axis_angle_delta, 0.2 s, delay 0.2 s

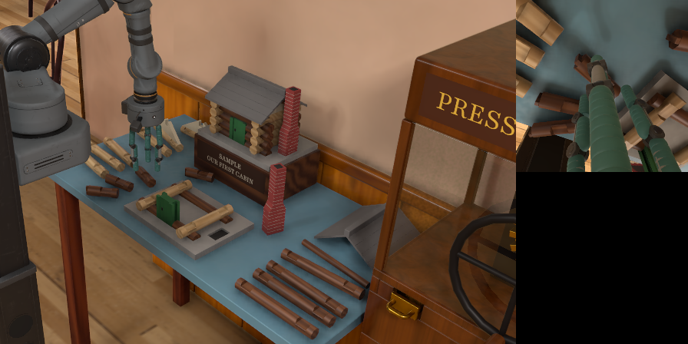R 435 95 55, 0 0 -100, 98 -22 0, 54. Base. Camera -585 -1221 997, 65 57 -50, 69 -73 7

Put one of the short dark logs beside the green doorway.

position: -0.1 0.0 -1.7; rotation: -0.56 -0.83 0.00 0.5
base: 0.0 0.0 0.0
